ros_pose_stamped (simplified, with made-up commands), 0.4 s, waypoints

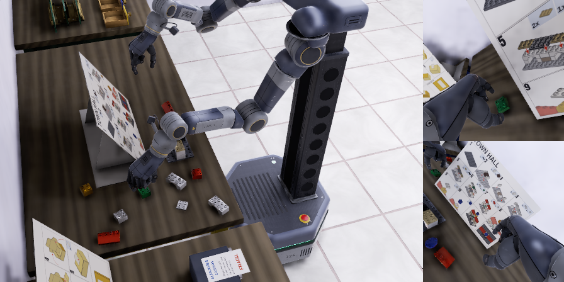R 524 -161 184, 0 0 -100, 94 35 0, 35, tips 15 12 124, 15 81 126, 6 44 75, -9 40 66, -21 39 59. L 623 279 51, 0 0 -100, -96 -27 0, 34, tips 15 -13 125, 15 -81 126, 6 -44 74, -10 -40 66, -22 -39 59. Base. Camera 732 1346 1243, -22 -69 -69, -96 29 1
right_pose: {position: {x: 0.5237, y: -0.1608, z: 0.1837}, orientation: {x: -0.571, y: -0.821, z: 0.000, w: 0.000}}
right_gripper: {position: 0.0349}
right_thumb: {thumb_x: 0.0150, thumb_y: 0.0123, thumb_z: 0.1245}
right_index: {index_x: 0.0149, index_y: 0.0809, index_z: 0.1256}
right_middle: {middle_x: 0.0062, middle_y: 0.0435, middle_z: 0.0746}
right_ring: {ring_x: -0.0094, ring_y: 0.0402, ring_z: 0.0659}
right_little: {little_x: -0.0210, little_y: 0.0392, little_z: 0.0593}
left_pose: {position: {x: 0.6226, y: 0.2792, z: 0.0513}, orientation: {x: 0.797, y: -0.604, z: 0.001, w: 0.000}}
left_gripper: {position: 0.0345}
left_thumb: {thumb_x: 0.0148, thumb_y: -0.0129, thumb_z: 0.1245}
left_index: {index_x: 0.0146, index_y: -0.0810, index_z: 0.1256}
left_middle: {middle_x: 0.0059, middle_y: -0.0436, middle_z: 0.0744}
left_ring: {ring_x: -0.0101, ring_y: -0.0401, ring_z: 0.0660}
left_little: {little_x: -0.0215, little_y: -0.0392, little_z: 0.0594}
base: {forward: 0.0000, left: 0.0000, turn_left: 0.000}

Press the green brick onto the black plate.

right_pose: {position: {x: 0.5237, y: -0.1606, z: 0.1838}, orientation: {x: -0.571, y: -0.821, z: -0.001, w: 0.000}}
right_gripper: {position: 0.0351}
right_thumb: {thumb_x: 0.0150, thumb_y: 0.0117, thumb_z: 0.1245}
right_index: {index_x: 0.0150, index_y: 0.0811, index_z: 0.1256}
right_middle: {middle_x: 0.0057, middle_y: 0.0435, middle_z: 0.0743}
right_ring: {ring_x: -0.0094, ring_y: 0.0402, ring_z: 0.0660}
right_little: {little_x: -0.0216, little_y: 0.0393, little_z: 0.0587}
left_pose: {position: {x: 0.6224, y: 0.2790, z: 0.0357}, orientation: {x: 0.797, y: -0.605, z: 0.001, w: 0.000}}
left_gripper: {position: 0.0265}
left_thumb: {thumb_x: 0.0149, thumb_y: -0.0187, thumb_z: 0.1246}
left_index: {index_x: 0.0147, index_y: -0.0742, index_z: 0.1256}
left_middle: {middle_x: 0.0057, middle_y: -0.0438, middle_z: 0.0739}
left_little: {little_x: -0.0217, little_y: -0.0395, little_z: 0.0595}
base: {forward: 0.0000, left: 0.0002, turn_left: 0.000}
